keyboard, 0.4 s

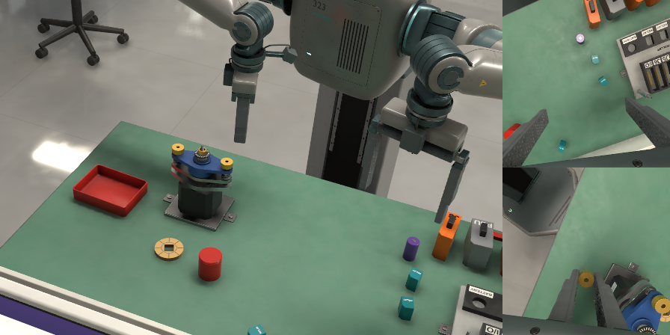R 48 915 1284, -1 100 0, -7 0 -100, 24. L 320 786 945, -1 100 0, 83 0 -56, 128. Camera 1051, 5 62 79, 100 -8 0

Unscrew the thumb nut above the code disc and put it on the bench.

R> d5 f77 w7 e36 x24
